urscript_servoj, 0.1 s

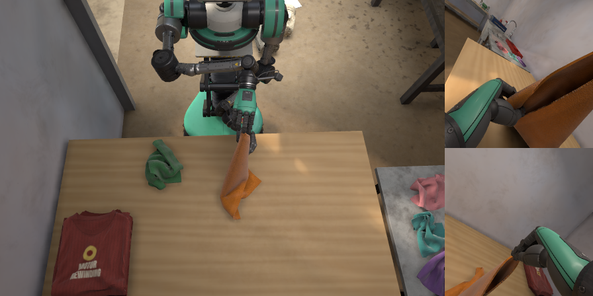R joints 102 6 -74 86 24 -95 73, 609 70 1178, 53 -8 -84, 84 -10 54, 0, tips 14 45 125, 23 48 125, 5 51 128, -13 47 121, -28 49 109. L joints 22 -2 -39 95 -68 -80 154, 586 84 924, 98 -3 -21, -3 -100 1, 2, tips 16 -40 123, 21 -58 125, 4 -58 125, -13 -55 122, -27 -57 109. Torso joints 239. Base. Camera 1116 -27 2176, -40 1 -92, 2 100 0
servoj([1.7796, 0.1072, -1.2848, 1.5042, 0.4116, -1.6558, 1.2751]) # right
rq_move(255) # right
set_thumb([0.014, 0.045, 0.125]) # right
set_index([0.023, 0.048, 0.125]) # right
set_middle([0.005, 0.051, 0.128]) # right
set_ring([-0.013, 0.047, 0.121]) # right
set_little([-0.028, 0.049, 0.109]) # right
servoj([0.3852, -0.0345, -0.6792, 1.6549, -1.1944, -1.4037, 2.6806]) # left
rq_move(249) # left
set_thumb([0.016, -0.040, 0.123]) # left
set_index([0.021, -0.058, 0.125]) # left
set_middle([0.004, -0.058, 0.125]) # left
set_ring([-0.013, -0.055, 0.122]) # left
set_little([-0.027, -0.057, 0.109]) # left
set_torso([0.239])
set_base([0.000, 0.000, 0.0000])

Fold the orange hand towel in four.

servoj([1.7826, 0.1113, -1.2808, 1.5057, 0.4147, -1.6564, 1.2701]) # right
set_thumb([0.017, 0.069, 0.115]) # right
set_index([0.019, 0.035, 0.119]) # right
set_middle([0.005, 0.040, 0.122]) # right
servoj([0.3813, -0.0181, -0.6759, 1.6812, -1.1795, -1.3923, 2.6451]) # left
rq_move(254) # left
set_thumb([0.016, -0.047, 0.121]) # left
set_index([0.020, -0.052, 0.124]) # left
set_middle([0.004, -0.057, 0.124]) # left
set_ring([-0.013, -0.054, 0.122]) # left
set_little([-0.027, -0.055, 0.109]) # left
